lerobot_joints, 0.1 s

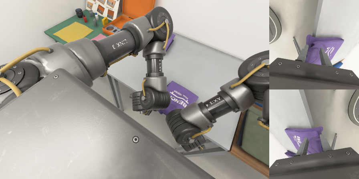R joints 90 -19 -136 128 -80 -50 158, 381 -46 45, 53 11 -84, -85 5 -53, 40. L joints 88 -4 -137 133 -77 -61 139, 389 104 45, 52 -17 -84, 85 -5 53, 40. Torso joints 766. Base. Camera 105 40 646, 42 31 -86, 59 -81 0
{"right_j1.pos": 89.8, "right_j2.pos": -19.4, "right_j3.pos": -136.4, "right_j4.pos": 127.6, "right_j5.pos": -79.9, "right_j6.pos": -50.4, "right_j7.pos": 157.5, "right_grip.pos": 36, "left_j1.pos": 87.6, "left_j2.pos": -3.8, "left_j3.pos": -136.6, "left_j4.pos": 133.5, "left_j5.pos": -76.6, "left_j6.pos": -61.5, "left_j7.pos": 139.1, "left_grip.pos": 36, "t1.pos": 765.7, "forward.pos": 0.0, "left.pos": 0.0, "turn_left.pos": 0.0}

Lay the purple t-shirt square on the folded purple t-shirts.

{"right_j1.pos": 89.4, "right_j2.pos": -19.3, "right_j3.pos": -136.5, "right_j4.pos": 127.5, "right_j5.pos": -80.3, "right_j6.pos": -50.6, "right_j7.pos": 157.7, "right_grip.pos": 36, "left_j1.pos": 87.6, "left_j2.pos": -4.2, "left_j3.pos": -137.1, "left_j4.pos": 133.3, "left_j5.pos": -76.4, "left_j6.pos": -61.6, "left_j7.pos": 139.4, "left_grip.pos": 36, "t1.pos": 780.1, "forward.pos": 0.2, "left.pos": 0.0, "turn_left.pos": 0.0}
